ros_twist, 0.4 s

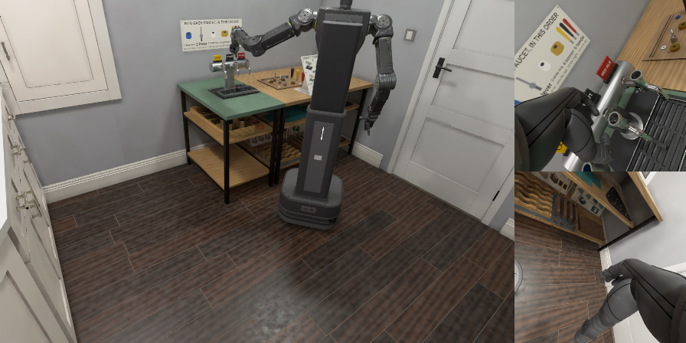R 163 -301 661, -7 -18 -98, 99 13 -10, 81, tips 13 -10 103, 18 89 104, 3 90 105, -11 90 102, -24 88 86. L 298 698 1029, 0 6 -100, -91 -42 -2, 19, tips 13 -18 90, 14 -61 91, 5 -37 62, -9 -33 55, -18 -33 50. Base. Camera -1851 20 1515, 82 18 -55, 24 -97 5

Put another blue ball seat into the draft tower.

right_twist: {linear: {x: 0.000, y: 0.000, z: 0.000}, angular: {x: 0.00, y: 0.00, z: 0.00}}
right_gripper: {position: 0.081}
right_thumb: {thumb_x: 0.000, thumb_y: 0.000, thumb_z: 0.000}
right_index: {index_x: 0.000, index_y: 0.000, index_z: 0.000}
right_middle: {middle_x: 0.000, middle_y: 0.000, middle_z: 0.000}
right_ring: {ring_x: 0.000, ring_y: 0.000, ring_z: 0.000}
right_little: {little_x: 0.000, little_y: 0.000, little_z: 0.000}
left_twist: {linear: {x: 0.110, y: -0.152, z: -0.058}, angular: {x: -0.04, y: 0.00, z: -0.68}}
left_gripper: {position: 0.019}
left_thumb: {thumb_x: 0.000, thumb_y: 0.000, thumb_z: 0.000}
left_index: {index_x: 0.000, index_y: 0.000, index_z: 0.000}
left_middle: {middle_x: 0.000, middle_y: 0.000, middle_z: 0.000}
left_ring: {ring_x: 0.000, ring_y: 0.000, ring_z: 0.000}
left_little: {little_x: 0.000, little_y: 0.000, little_z: 0.000}
cmd_vel: {linear: {x: 0.000, y: 0.000}, angular: {z: 0.000}}
